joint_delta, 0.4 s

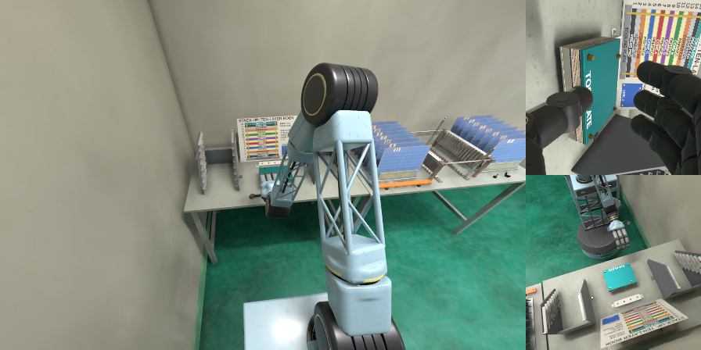R joints 2 39 16 138 14 -62 -12, 721 92 157, 91 1 -42, 42 1 91, 39, tips 0 -32 176, 30 30 178, 0 31 178, -30 31 178. Torso joints 500. Base. Head -6 43. Camera 22 194 876, 73 -8 -68, -11 -99 0

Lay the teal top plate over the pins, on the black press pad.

done
